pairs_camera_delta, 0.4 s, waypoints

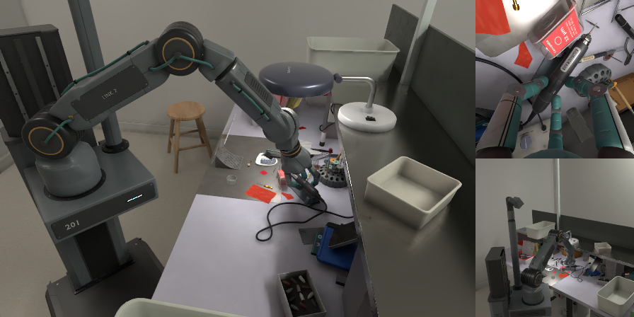R 211 73 987, 39 64 66, 80 -59 11, 32, tips 0 -20 150, 20 15 148, -21 15 149. Camera 664, 0 -83 -56

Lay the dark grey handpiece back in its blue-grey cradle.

position x=+0 y=+7 z=+5 rotation rx=+0.0 ry=+0.0 rz=-0.1 grip=-15 thumb thumb_x=+0 thumb_y=+24 thumb_z=-11 index index_x=-5 index_y=-13 index_z=-4 middle middle_x=+5 middle_y=-14 middle_z=-4
